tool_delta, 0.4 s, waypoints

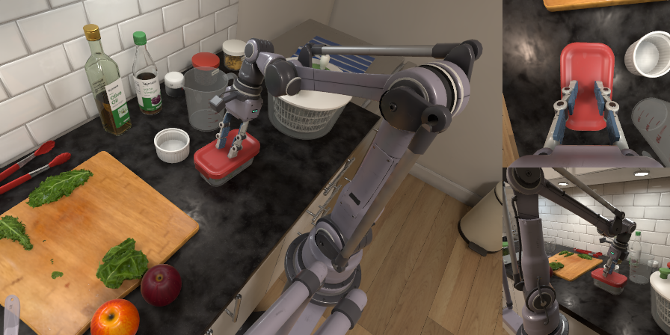R -2 571 573, -22 95 -23, -72 0 70, 31. Camera 656, 7 75 66, 100 -10 0

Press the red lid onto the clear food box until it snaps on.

R510497469497500499531
